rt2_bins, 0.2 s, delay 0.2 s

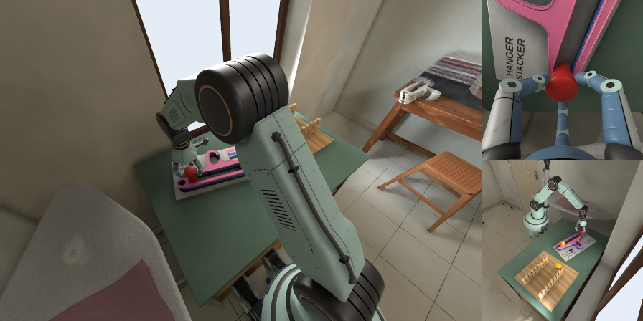R 513 61 100, 0 0 -100, -87 49 0, 43, tips 0 -29 146, 25 15 146, -26 15 146. Base. Camera 39 163 668, 52 -40 -75, -61 -80 0

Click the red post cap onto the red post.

0 128 128 127 128 127 128 205 128 128 128 128 128 128 127 128 128 128 128 128
